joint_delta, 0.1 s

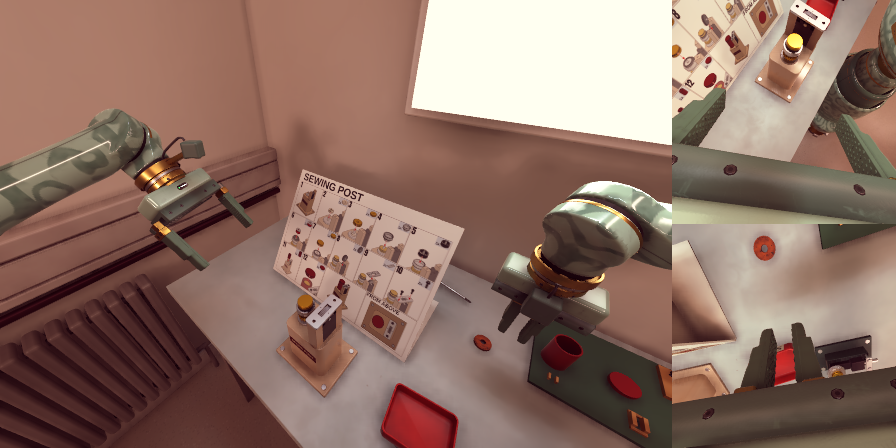R joints 113 65 -104 126 -118 102 -112, 404 -275 172, 1 1 -100, -64 -77 -1, 17. L joints 95 52 -75 86 160 -108 -36, 505 209 261, -19 -62 -76, -96 29 0, 110. Torso joints 291. Base. Camera 172 3 542, 81 3 -59, 3 -100 0

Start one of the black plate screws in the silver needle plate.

R506588473485474505402500 B500500500
